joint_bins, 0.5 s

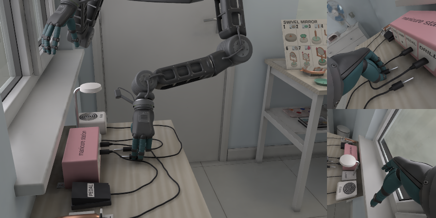R joints 11 19 -26 135 4 -103 33, 438 -140 295, 0 0 -100, 100 0 0, 96, tips 15 -12 123, 21 106 124, 4 106 125, -13 107 122. L joints 13 22 -42 88 -12 -70 84, 521 189 15, 7 -7 -99, -81 -59 -2, 9, tips 15 -33 125, 24 -57 126, 6 -57 125, -10 -40 64. Torso joints 458. Camera 1265 671 539, -82 -43 -39, -47 88 1

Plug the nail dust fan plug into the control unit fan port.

128 128 128 128 128 128 128 255 128 128 128 128 128 128 128 128 128 128 128 128 123 144 132 155 139 116 123 0 128 129 128 128 127 128 128 127 128 128 128 125 128
